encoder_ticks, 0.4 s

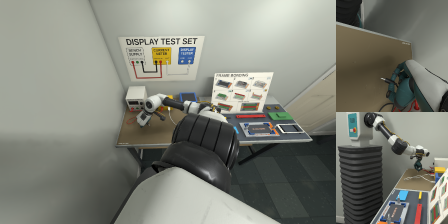R joints -7 52 87 -109 60 90, 378 -397 27, 24 -36 -90, 31 91 -28, 1, tips 18 36 106, 19 57 108, 6 46 62, -10 43 56, -22 42 51. Torso joints 455. Base. Head -62 51. Camera 26 -73 700, 30 -56 -77, -88 -47 0
1963,2638,3033,805,2725,3074,1,18,36,106,19,57,108,6,46,62,-10,43,56,-22,42,51,455,0,0,2048,1344,2623

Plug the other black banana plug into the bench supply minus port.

2030,2607,3013,701,2825,2757,0,19,42,103,20,51,105,6,46,62,-10,43,56,-22,42,50,455,0,0,2048,1344,2623
